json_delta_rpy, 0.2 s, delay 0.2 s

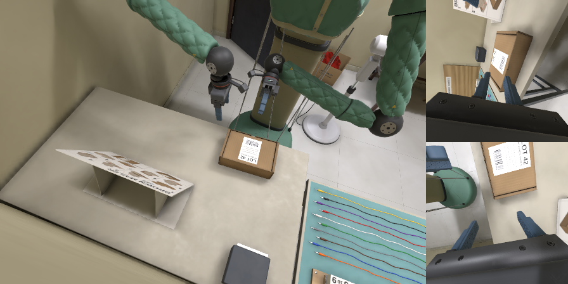R 560 -146 982, 0 15 -99, 99 17 3, 85. L 455 -16 943, 90 15 -42, -41 -6 -91, 30. Base. Camera 1101 49 1641, -50 -20 -84, -45 89 5

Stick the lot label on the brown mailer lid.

{"right": {"position": {"x": 1.2, "y": -0.2, "z": -0.5}}, "left": {"position": {"x": 0.5, "y": 0.5, "z": -0.3}}, "base": {"forward": -0.1, "left": -0.1, "turn_left": -0.1}}
